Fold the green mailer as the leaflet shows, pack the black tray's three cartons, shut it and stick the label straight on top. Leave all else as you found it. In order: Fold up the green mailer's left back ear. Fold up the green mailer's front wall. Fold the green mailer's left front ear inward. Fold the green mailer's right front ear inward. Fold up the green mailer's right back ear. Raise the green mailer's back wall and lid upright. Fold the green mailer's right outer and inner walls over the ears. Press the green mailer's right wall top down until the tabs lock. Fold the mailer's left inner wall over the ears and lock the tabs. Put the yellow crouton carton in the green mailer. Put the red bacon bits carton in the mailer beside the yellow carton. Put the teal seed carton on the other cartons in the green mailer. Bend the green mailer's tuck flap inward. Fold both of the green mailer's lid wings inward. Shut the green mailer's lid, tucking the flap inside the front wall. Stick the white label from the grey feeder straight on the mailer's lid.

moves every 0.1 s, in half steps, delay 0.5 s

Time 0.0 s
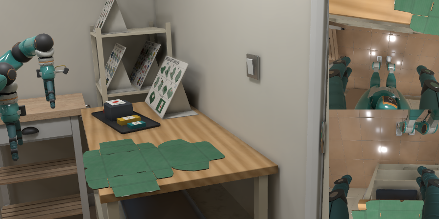C514 R379600541500600499468501595126t500425646i512574647m488574647e345564479 L383584638501600500531500405126t500575645i512426647m488426647e339539699

hold
B501499500
B502495499
B505490498
B507485497
B509481497
B511477496
B513473495
B515470495
B516468495
B517465494
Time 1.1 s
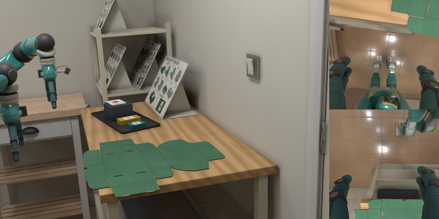C514 R381600538500600499469501595126t500425646i512574647m488574647e347564476 L386584635501600500531500405126t500575645i512426647m488426647e343539695

B518464493
B518463493
B518462494
B518463494
B518465494
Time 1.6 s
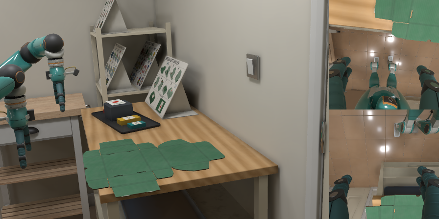C514 R392600524500600499471501596126t500425646i512574647m488574647e357564462 L398584621501600500529500404126t500575645i512426647m488426647e356539682

B517466494
B516468494
B514471494
B512474495
B510478497
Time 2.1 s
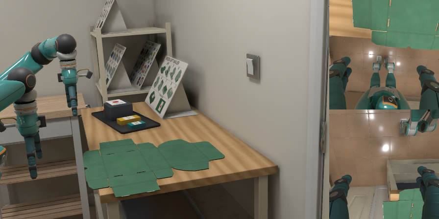C514 R404600507500600499473501596126t500425646i512574647m488574647e369564444 L413584604501600500527500404126t500575645i512426647m488426647e373539664

B509483497
B507488498
B504492498
hold
hold
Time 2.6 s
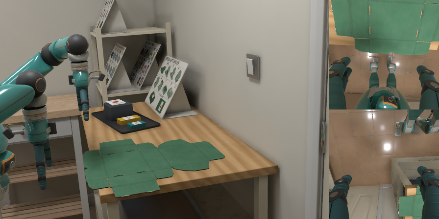C514 R417600489499600499475501597126t500425646i512574647m488574647e379564429 L427584585501600500525500403126t500575645i512426647m488426647e388539649

hold
hold
hold
hold
hold
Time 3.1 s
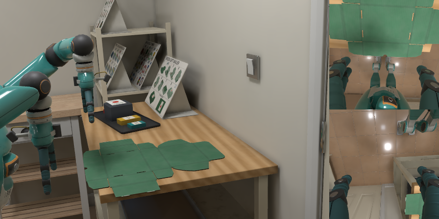C514 R421600483499600499476501597126t500425646i512574647m488574647e382564423 L432584579501600500524500403126t500575645i512426647m488426647e393539643

hold
E507495
E528478
E556455
E575440
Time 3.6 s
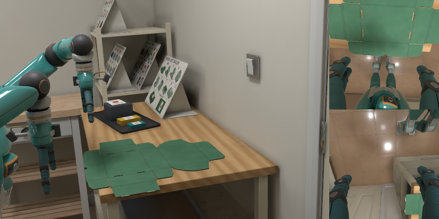C514 R420600483499600499476501597126t500425646i512574647m488574647e382564424 L432584580501600500524500403126t500575645i512426647m488426647e393539643

E574441
E553458
hold
hold
hold
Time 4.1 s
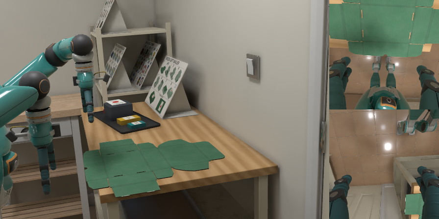C514 R420600483499600499476501597126t500425646i512574647m488574647e382564424 L432584580501600500524500403126t500575645i512426647m488426647e393539643

hold
hold
hold
hold
hold
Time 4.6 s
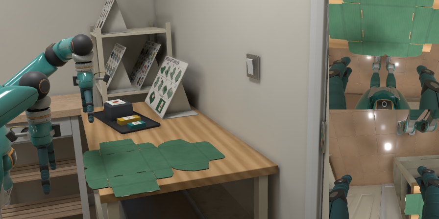C514 R420600483500600499476501597126t500425646i512574647m488574647e382564424 L432584580501600500524500403126t500575645i512426647m488426647e393539643

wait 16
Rt500503500i500497500m500497500 L530510536498500500500t500497500i500503500m500503500
Rt500512500i500489500m500489500 L562522573494500499500t500488500i500512500m500512500
Ri500489500m500489500 L571536586492500500500t500488500i500512500m500512500
Rt500510499i500490499m500490499 L570544581494500499500t500490500i500511500m500511500
Rt500507499i500490499m500490499 L565552576495500497500t500493500i500511500m500511500
Rt500506500i500489500m500489500 L564556576495500497500t500494500i500511500m500511500e503536528
Rt500506500i500488500m500488500 L565556576494500499500t500495500i500511500m500511500
Rt500506500i500488499m500488499 L565556576494500499500t500494499i500511498m500511498
Rt500507500i500495500m500495500 L564562576494500499500t500493500i500511494m500511494
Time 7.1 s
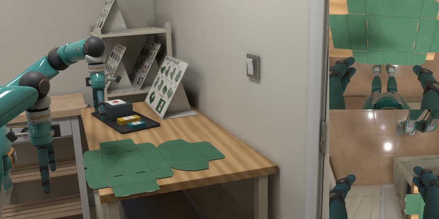C514 R420600483500600499476501597116t500433646i512566647m488566647e382564424 L440587590501600497524497403116t500567646i512434647m488434647e393545650

Rt500508500i500496499m500496499 L561564571495500497500t500492500i500512488m500512488
Rt500509498 L558570566497498497500t500491498i500512486m500512486
Rt500502500i500494499m500494499 L551570558497498497500t500491494i500504493m500504493
Ri500499500m500499500 L530546536t500491491i500503495m500503495
Rt500502500 L509516513t500490488i500502498m500502498
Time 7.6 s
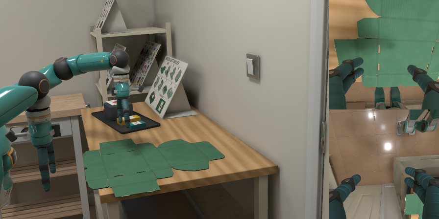C514 R420600483500600499476501597088t500444646i512549647m488549647e382564424 L459601610502600491524491403088t500556646i512451647m488451647e395556656

Lt500490493i500501499m500501499
Rt500503499 Lt500493501i500504498m500504498
Lt500502501i500501499m500501499
Lt500500496
Lt500499494
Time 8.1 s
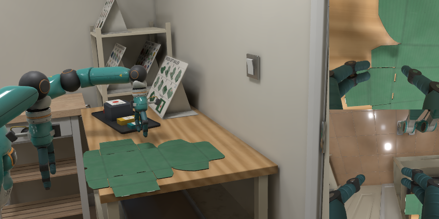C514 R420600483499600499476501597072t500452645i512541645m488541645e382564424 L474620629503599486524486404056t500541640i512467633m488467633e400568656

R500500498500498500500 Lt500496498i500504499m500504499
R501500496500496500500 Lt500503501i500500501m500500501
R501500496502494500500 Lt500500499i500501500m500501500
R501500496502494500500 Li500498501m500498501
R501502494502492500500e497510495
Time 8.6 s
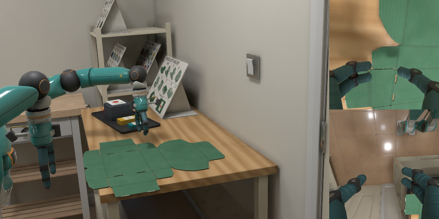C514 R420600483499600499476501597069t500456644i512542646m488542646e382564424 L474620629504599487524486404046t500533634i512470630m488470630e400568656

R502502492502490500500e497512495
R504502491504488499500e493512494
R502502490504486499500e493512494
R502502490504484499500e493512494
R504504491506482501500e493512494
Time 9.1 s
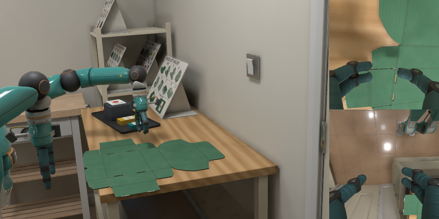C514 R421600482499600500473500596069t500456644i512542646m488542646e381564423 L474620629504599487524486404043t500532631i512472630m488471630e400568656

R504506491506480501500e492516492
R505506489506478500500e494520492
R505506489508476500500e496522493
R506508491510476500500e498524493
R506512493511474499500e498528493
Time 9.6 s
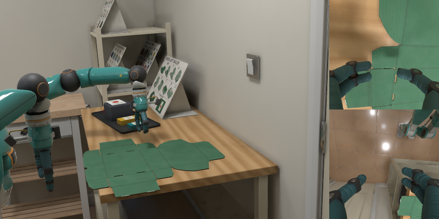C514 R421601480499600503462497592069t500456644i512542646m488542646e380567422 L474620629504599487524486404044t500531630i512470631m488470631e400568656

R506514493511470499500e498530493
R507514496511468497500e500532494
R509514498513466497500e505538495
R510516500515464498500e509536498
R512518503515462498500e511536499
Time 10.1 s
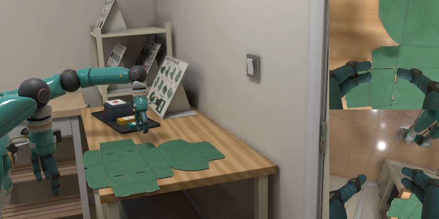C514 R422602478497599510444490582069t500456644i512542646m488542646e378572420 L474620629504599487524486404044t500531630i512470631m488470631e400568656

R512518509517460496500e518538502
R513520514518458494500e520542503
R514522518518456492500e523544506 Le500502502
R517520523519454490500e527542509 Le502500500
R516518527521452491500e530542512
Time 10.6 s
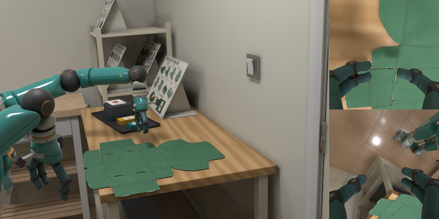C514 R425607477494597522420482558069t500456644i512542646m488542646e379582419 L474620629504599487524486404044t500531630i512470631m488470631e400568656

R517518531521450491500e539540518
R517518537521448489500e540536520
R516516543520446486500e544532523
R515514547520444486500e550530529
R516510551520444486500e552524532
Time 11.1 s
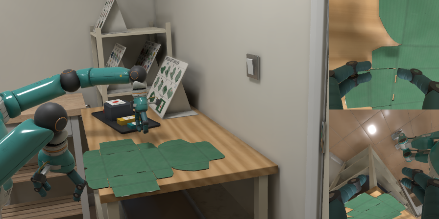C514 R428612482487593534403480517069t500456644i512542646m488542646e385592420 L474620629504599487524486404044t500531630i512470631m488470631e400568656

R516508553520442484500 L502498500
R513508557520442484500
R514504559520444484500e554512540
R517502562520448484500e555506545
R525502566517456488500e556504549
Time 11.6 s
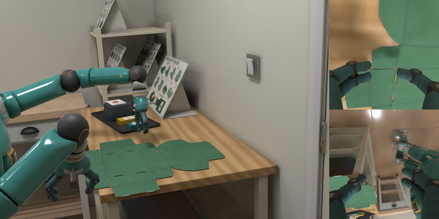C514 R432616491478588542405490470069t500456644i512542646m488542646e397602426 L474620629504599487524486404044t500531630i512470631m488470631e400568656

R532502572515466489500e557500553
R538502578515472491500e557496560
R540500580510476492500e556488564
R536498579506480491500e552482565
R532498578505480489500e546480563
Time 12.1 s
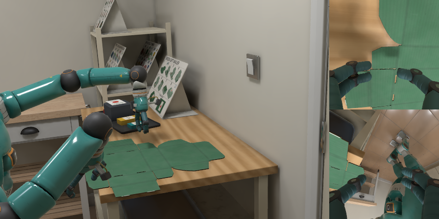C514 R436618509464583543439513422069t500456644i512542646m488542646e412606437 L474620629504599487524486404044t500531630i512470631m488470631e400568656

R530498578503480488500e544472565
R526496577499480487500e539464565
R525494574498480485500e535458565
R522492567496480483500e530456563
R519492563494482482500e524454560
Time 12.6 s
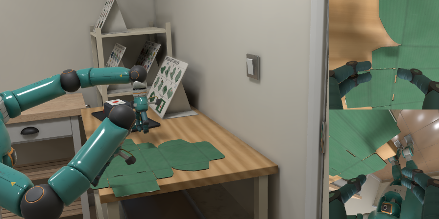C514 R446618529459582541464526411069t500456644i512542646m488542646e428603454 L474620629504599487524486404044t500531630i512470631m488470631e400568656

R518488560494484482500e519448556
R517490554492484482500e515452557
R519486548492486482500e510452552
R518486542492486482500e506452549
R517486537490488481500e501452544
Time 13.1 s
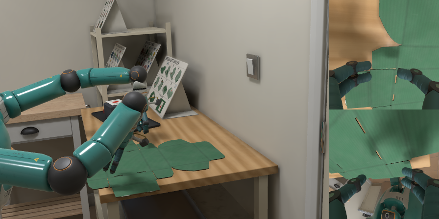C514 R452617548461586533483528406069t500456644i512542646m488542646e438594472 L474620629504599487524486404044t500531630i512470631m488470631e400568656

R516482533491488479500e500450543
R516484527490490481500e496456534
R517484521490490483500e494460532
R516484516492490484500e497466530
R513482514491492485500e492466525
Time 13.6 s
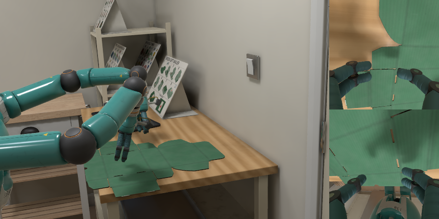C514 R458614563473594520505522402069t500456644i512542646m488542646e442580488 L474620629503599487524486404044t500531630i512470631m488470631e400568656

R510484509491494485500e491466518
R511488507493494488500e492470516
R509490504494494490500e494478515
R508486502494496490500e494482509
R506490500496496493500e496484509
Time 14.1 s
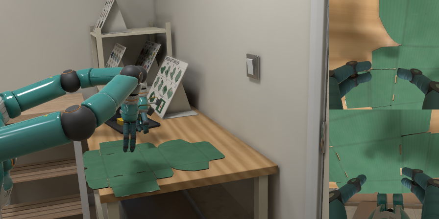C514 R463610570488599509518511402069t500456644i512542646m488542646e441569498 L474620629503599487524486404044t500531630i512470631m488470631e400568656

R504496501497498497500
hold
hold
R500500500
hold
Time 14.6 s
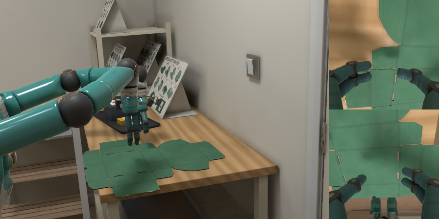C514 R466606571497600502523503403069t500456644i512542646m488542646e439561502 L474620629504599487524486404044t500531630i512470631m488470631e400568656

hold
R504544501500500498500 L500538502e499508506
R506586501 L500570502
R508604502 L500566502
R504598501 L500540500
R500580500 L500516502
R500556500
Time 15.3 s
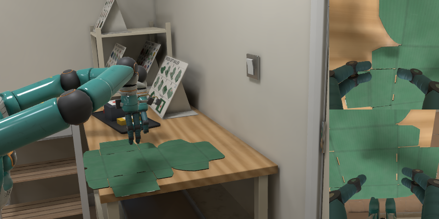C514 R467605571499600500524500403069t500456644i512542646m488542646e439560503 L474620629504599487524486404044t500531630i512470631m488470631e400568656

R500536500 L500500500
R500530500498500500500
R500530500500500500500
hold
hold
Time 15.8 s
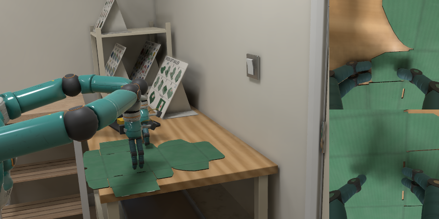C514 R468629571500600500525500403070t500456644i512542646m488542646e442572501 L474633629504599487524486404044t500531630i512470631m488470631e400573658

hold
Rm500499503
Ri500499500
hold
Rt500499501 L506502501
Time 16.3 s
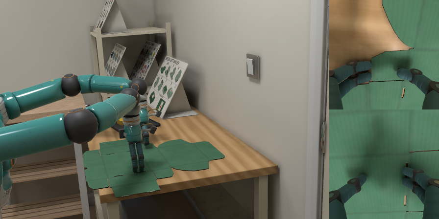C514 R468631572501600500525499403070t500456644i512543645m488544644e442573502 L474633629504599487524486404044t500531630i512470631m488470631e400573658

Rm500499503
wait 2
Rm500499503
hold
L502502500
L502504500
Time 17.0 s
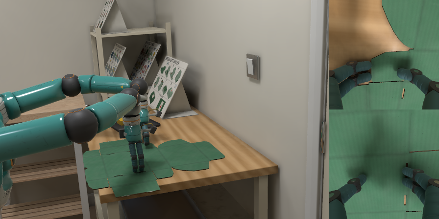C514 R468631572501600499525499403070t500456644i512543645m488543645e442573502 L474633629504599487524486404044t500531630i512470631m488470631e400573657

hold
Rt500498501 L504506499
Rm500498504 L505506495
Rm500498503 L506506493
L504506493
Rt500498500 L504506493
Li500501500m500501500
hold
Li500502500m500502500
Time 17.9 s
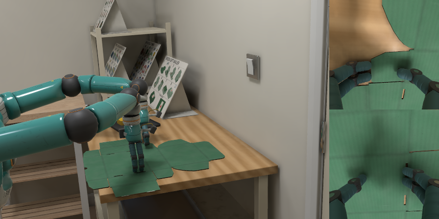C514 R468631572501600499525499403070t500456644i512543645m488543645e442573502 L474633629504599487524486404044t500531630i512470631m488470631e400573657

hold
Lm500503500
L503502495498502501500i500503500
L504500493
L506496493
Rt500497500 L506490493
Rm500498502 L506486493498502500500i500504499m500504499
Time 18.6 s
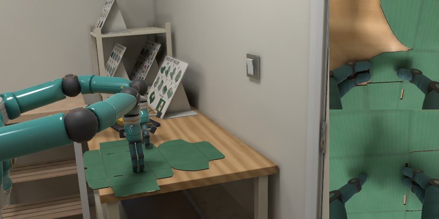C514 R468631572501600498525498403070t500456644i512543645m488543646e442573502 L474633628504599487524487404045t500531629i512469631m488469631e400573657

L504480491i500505499m500505499
L507474487
L509468482
Rm500499501 L511466474i500506498m500505498
L513466466m500506498
